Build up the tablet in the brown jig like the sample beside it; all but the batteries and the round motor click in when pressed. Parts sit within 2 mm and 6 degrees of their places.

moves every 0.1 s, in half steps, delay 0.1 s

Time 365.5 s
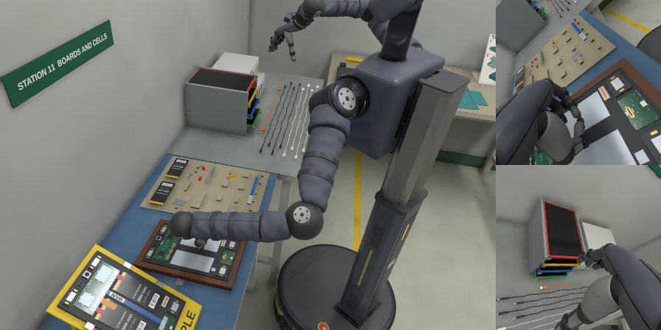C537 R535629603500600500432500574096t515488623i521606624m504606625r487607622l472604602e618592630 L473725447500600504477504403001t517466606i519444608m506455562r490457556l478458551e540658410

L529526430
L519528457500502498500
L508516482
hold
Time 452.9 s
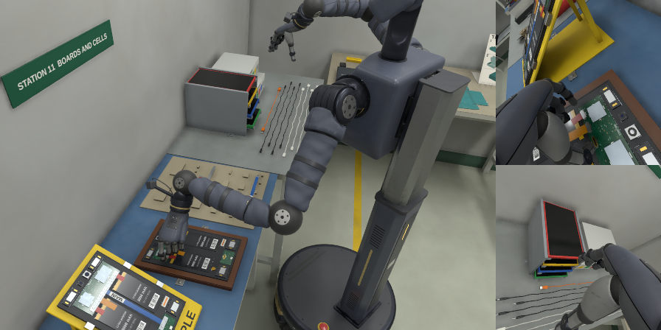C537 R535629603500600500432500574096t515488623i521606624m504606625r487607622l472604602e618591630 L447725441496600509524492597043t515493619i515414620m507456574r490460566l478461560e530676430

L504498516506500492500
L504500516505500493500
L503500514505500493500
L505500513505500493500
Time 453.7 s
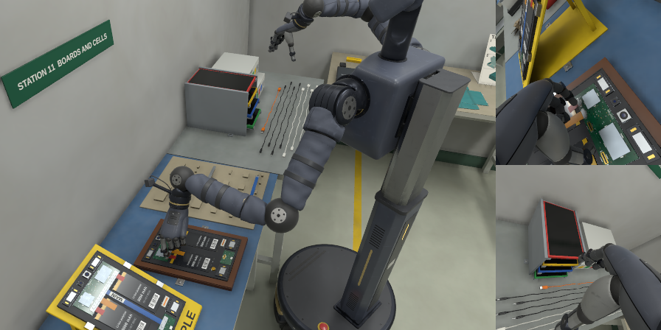C537 R535629603500600500432500574096t515488623i521606624m504606625r487607622l472604602e618591630 L449726446504599514523485596043t515493619i515414620m507456574r490460566l478461560e528677433

L502526500
L502530502i501498501
L502530502
L502530502
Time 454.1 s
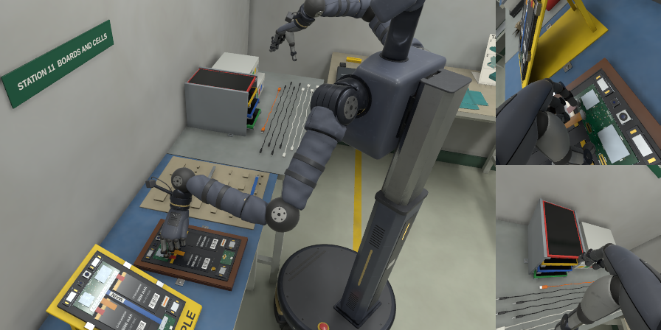C537 R536629603500600500432500573096t515488623i521606624m504606625r487607622l472604602e618592630 L449727446502599512523488597042t515493619i514415619m507456574r490460566l478461560e528677433

Li502496502
hold
Li502495503
L500536502i502494503
L500542502
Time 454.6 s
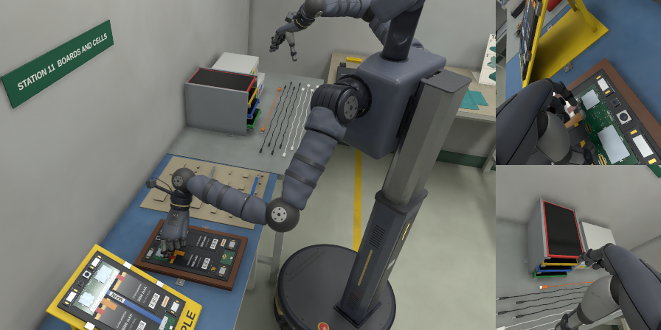C537 R536629603500600500432500573096t515488623i521606624m504606625r487607622l472604602e618592630 L449727446501599511523489597042t515493619i515416619m507456574r490460566l478461560e528677433

L501542504i502493503
hold
Li503492504
hold
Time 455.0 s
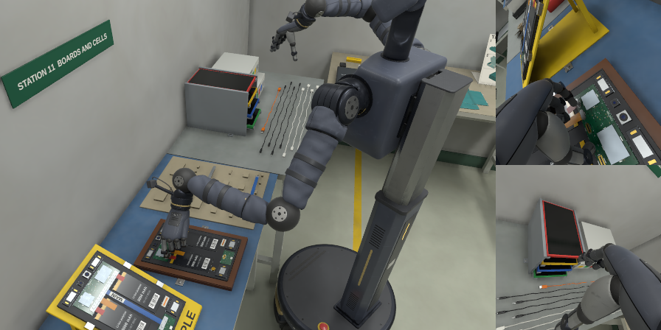C537 R536629604499600500432500574096t515488623i521606624m504606625r487607622l472604602e618592630 L449728446500600510522490597042t515493619i514416619m507456574r490460566l478461560e528677433

L500538502i503491504
L500518502
L500496502i503490503
L498486498i503491501
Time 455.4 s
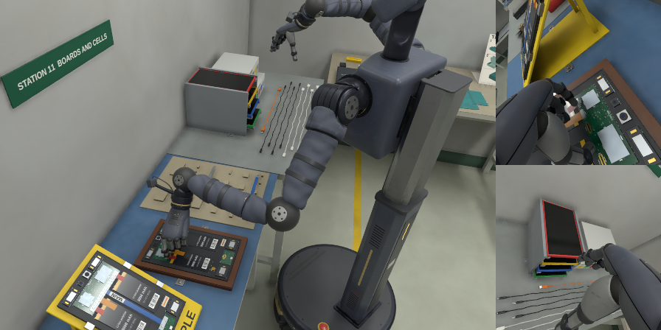C537 R536629604499600500432500574096t515488623i521606624m504606625r487607622l472604602e618592630 L449727446501599510522490597043t515493619i515414621m507456574r490460566l478461560e528677433

L500480502507504496500
L510476524504512499500i499502499
L515476550502522500500i498507498e503494493
L522488577502534500500i498507498e503496495
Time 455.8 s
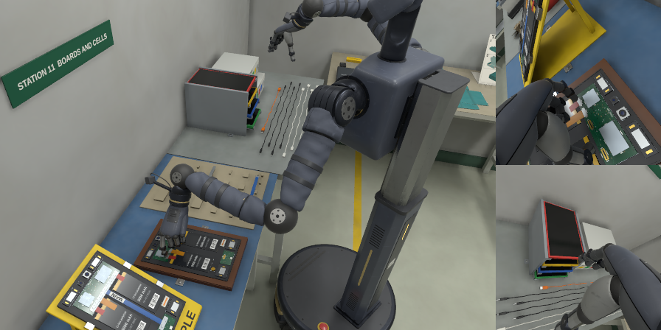C537 R534629603500600500432500574096t515488623i521606624m504606625r487607622l472604602e618592630 L449723448504599514526486595047t515493619i518406622m507456574r490460566l478461560e528677432

L524498595502544500500t499500500
L525502603503548497500
L528500604503548497500i499500500
L528498604502548500500
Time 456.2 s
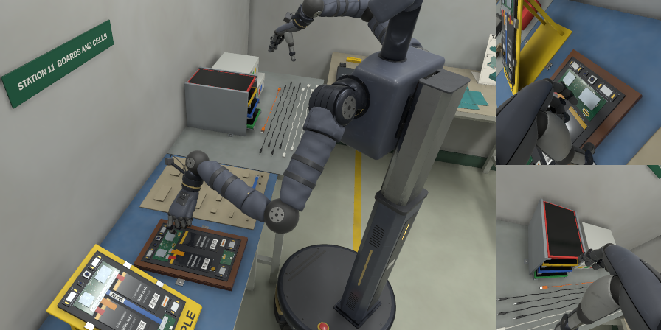C537 R534629603500600500432500574096t515488623i521606624m504606625r487607622l472604602e618591630 L455722467509599513553484583043t514493619i516413620m507456574r490460566l478461560e528677432

L528500604502548500500t501500500e483502514
L528500604502548500500e478502519
L528500604503548497500e477504526
L528500604503548497500
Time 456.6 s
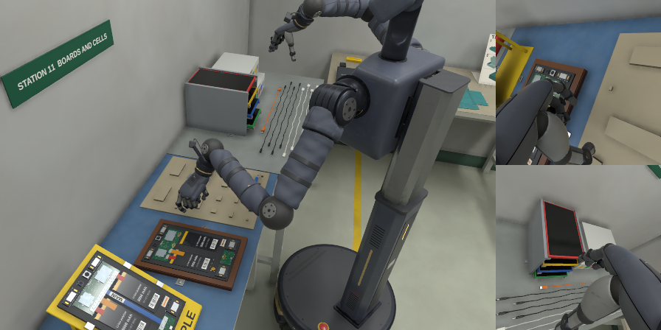C537 R535629603500600500432500574096t515488623i521606624m504606625r487607622l472604602e618592630 L461722490514599509579484559043t515493620i515413620m507456574r490460566l478461560e524678436

L528500604502546498500
L528500604502546498500
L528500604502548498500
L528500604502548498500
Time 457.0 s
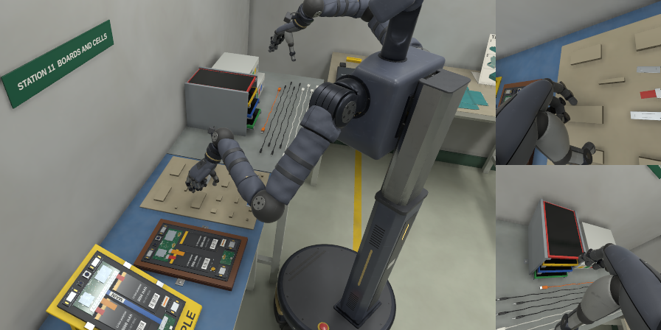C537 R535629603500600500432500574096t515488623i521606624m504606625r487607622l472604602e618591630 L467722512518598505594482528043t515493620i515413620m507456574r490460566l478461560e519680445

L527502601502546498500
L523510583502538500500
L517518558502526500500
L509514529502514500500
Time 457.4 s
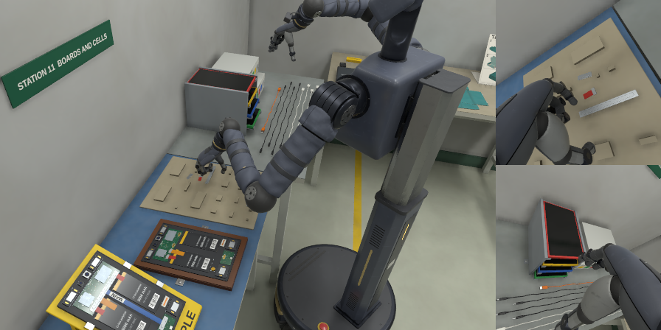C537 R535629603500600500432500574096t515488623i521606624m504606625r487607622l472604602e618591630 L473723533520598498598480495043t515493620i515413620m507456574r490460566l478461560e515682457

L502506510
hold
hold
L502514498500498500500
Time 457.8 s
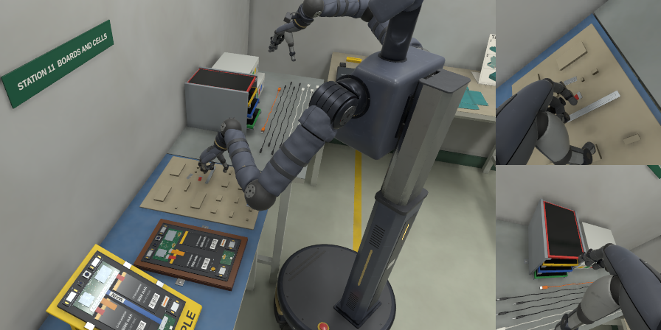C537 R535629603500600500432500573096t515488623i521606624m504606625r487607622l472604602e618592630 L474725537520598498597480489043t515493620i515413620m507456574r490460566l478461560e515683459

L502528498500496500500
L500528498
L498520498
L494512501e494498499
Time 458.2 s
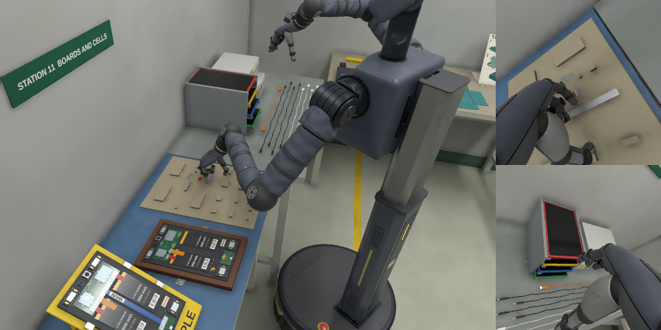C537 R535629603500600500432500574096t515488623i521606624m504606625r487607622l472604602e618592630 L474729537520598498598480491043t515493620i515413620m507456574r490460566l478461560e516684459

L488504503
L482500502
L482500502
L484500500
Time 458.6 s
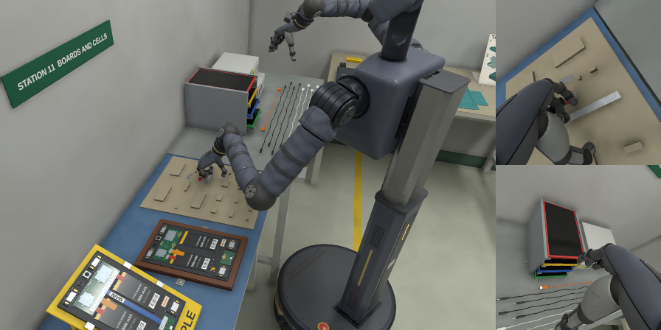C537 R535629603500600500432500574096t515488623i521606624m504606625r487607622l472604602e618592630 L472730537520598498598480490043t515493620i515414620m507456574r490460566l478461560e515683459

L484500502
L482500502
L484500502
hold
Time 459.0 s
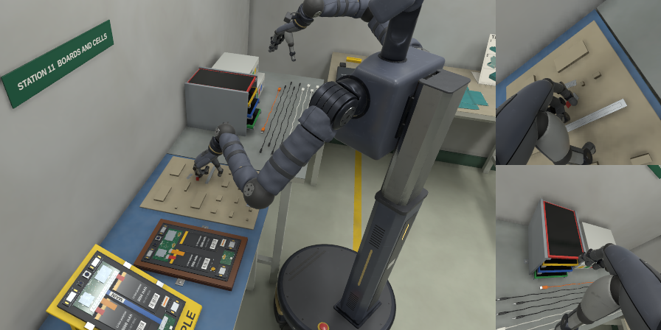C537 R535629603500600500432500574096t515488623i521606624m504606625r487607622l472604602e618592630 L468730538520598498598480490043t515493620i515414620m507456574r490460566l478461560e513683461

hold
L502494500
L504484499
L504474499
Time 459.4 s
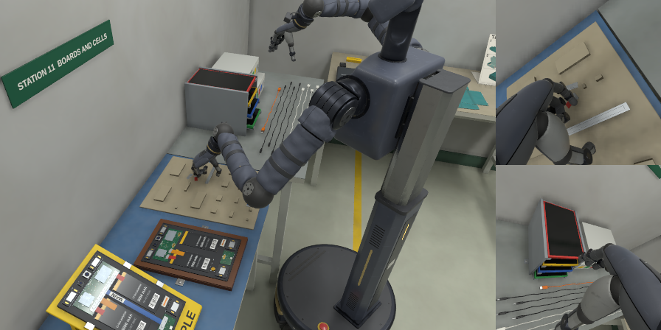C537 R535629603500600500432500574096t515488623i521606624m504606625r487607622l472604602e618592630 L467730538520598498598480490043t515493620i515413620m507456574r490460566l478461560e513682461

L502470502
L500478502
hold
hold
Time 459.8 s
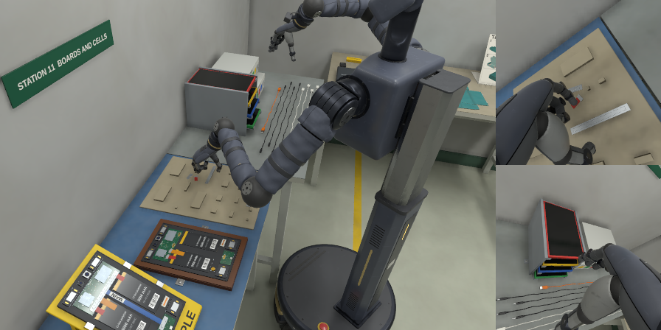C537 R535629603500600500432500574096t515488623i521606624m504606625r487607622l472604602e618592630 L468724538520598498598480490043t515493620i515413620m507456574r490460566l478461560e512682461

hold
hold
L502488500t499498497i500504494
L500478500t501490488i502512487
L494484499503494503500t501489488
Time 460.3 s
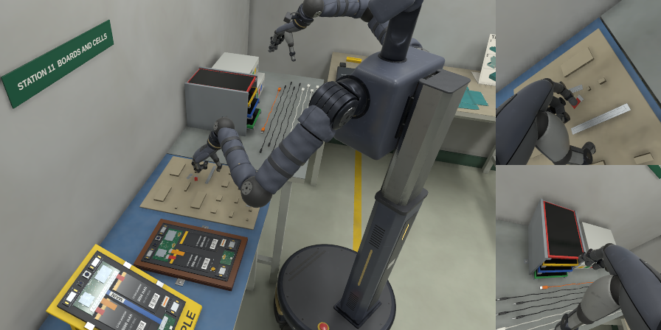C537 R535629603500600500432500574096t515488623i521606624m504606625r487607622l472604602e618592630 L468723538520598498598480491042t515492619i515415619m507456574r490460566l478461560e512681461

L487498499506486507500t501490491i501510494
L482502500506478509500t501492497i501507499
L476502501507472513500t500496499
L472500502507468515500i500503500
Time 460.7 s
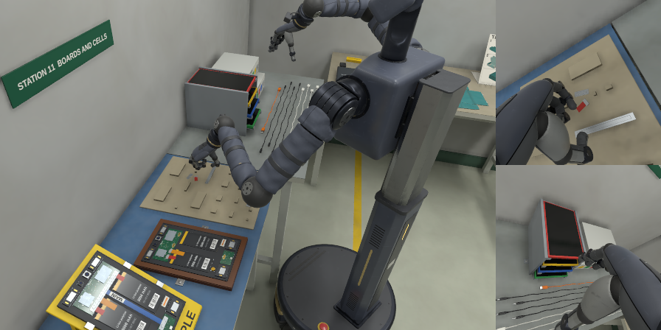C537 R535629603500600500432500574096t515488623i521606624m504606625r487607622l472604602e618592630 L465722538516599503599484499022t516479607i517429608m507456574r490460566l478461560e512682461

L474502502507468515500
L474514504508470517500t501499500
L476528503505472515500t500500499i500502499
L480538502503476512500t501498499i501504499m500500498r500499498l501500498
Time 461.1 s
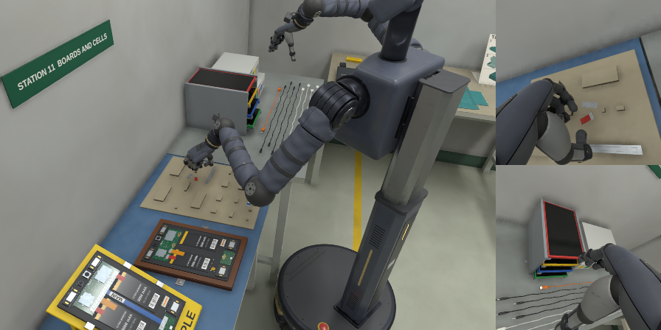C537 R535629603500600500432500574096t515488623i521606624m504606625r487607622l472604602e618592630 L459723539503599511597495522018t516477607i517432608m507456574r490460566l478461560e515685465

L484536502502482510500t500499500i500501500m500500501r500499500l501500500
L492522500501490506500t500497499i500502499m500500499r500500499l500500499
Lt500499500i499498500m500500501r500500501l500500501
Li500498500
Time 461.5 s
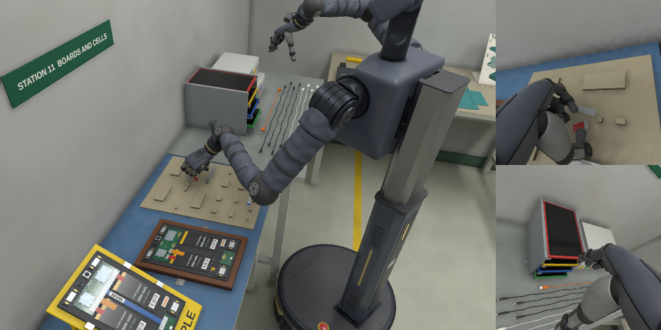C537 R534629603500600500432500574096t515488623i521606624m504606625r487607622l472604602e618592630 L455730539495599513594501535015t517475606i517434607m507456574r490459565l479461559e518688469

Lt500500501r500500501
L500504500
L500516500500502502500e499496496
L500526502500504502500e501498494
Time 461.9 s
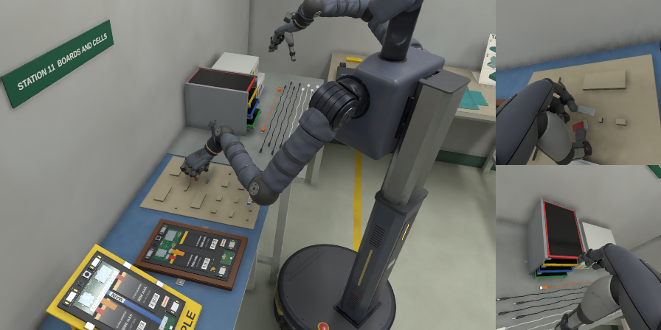C537 R535629603500600500432500574096t515488623i521606624m504606625r487607622l472604602e618592630 L455731539494599513594501535015t517474606i517432607m507456574r490460566l479461560e518688469

L500528500
L502522500500502500500
L502512500
hold
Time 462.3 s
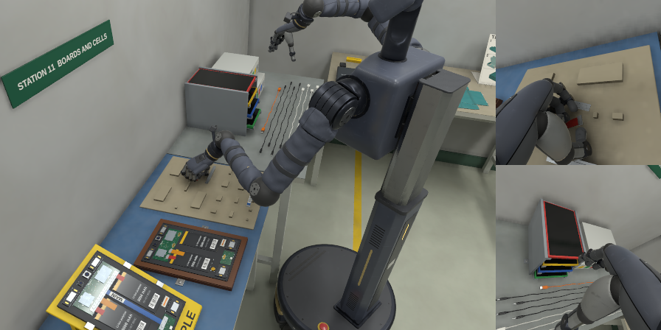C537 R535629603500600500432500574096t515488623i521606624m504606625r487607622l472604602e618592630 L455736539494599513594502533015t517474606i517432607m507456574r490460566l479461560e519688468

hold
L500502500
Lt501496500i500503501
Lt500495500i500504501
Li500504501
Lt500498500i500505500
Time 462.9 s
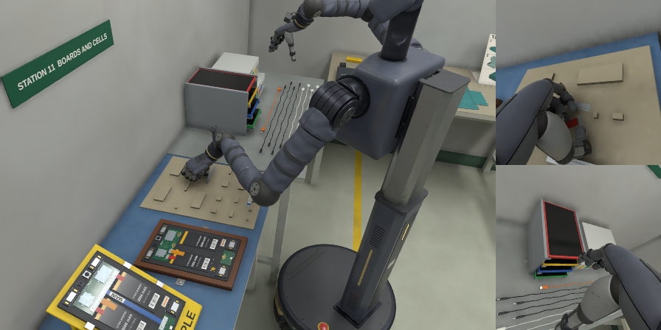C537 R535629603500600500432500574096t515488623i521606624m504606625r487607622l472604602e618592630 L455736539494599513594502533011t517471606i517434608m507456574r490460566l479461560e519688468

Lt500498500i500505500
Li501505500
Lt501498500i501505500
Lt500497500i500505500
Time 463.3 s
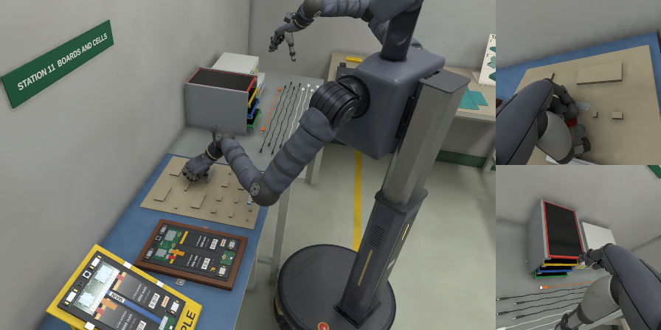C537 R535629603500600500432500574096t515488623i521606624m504606625r487607622l472604602e618592630 L455736539494599513594502533007t517469606i518439608m507456574r490460566l479461560e519688468

Lt500496500i500505500
Lt500499500i500502499
Lt501497498i501503497m500500498r500500498l500500498
Lm500500497r500500497
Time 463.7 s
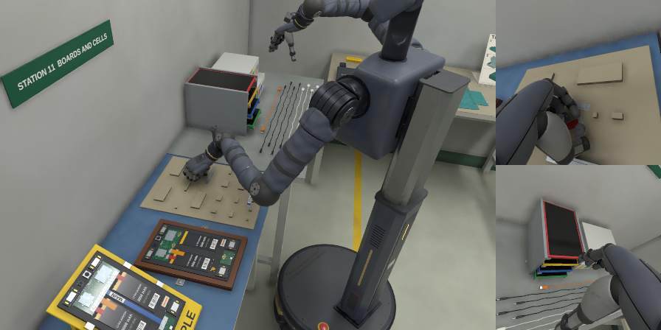C537 R535629603500600500432500574096t515488623i521606624m504606625r487607622l472604602e618592630 L455735539494599513594502533004t517468607i518442609m507456574r490460566l479461560e519688468

Lt500498498m500500497r500500497l501500497
Lm500500497r500500497
Lm500500497r500500497l501499498
hold
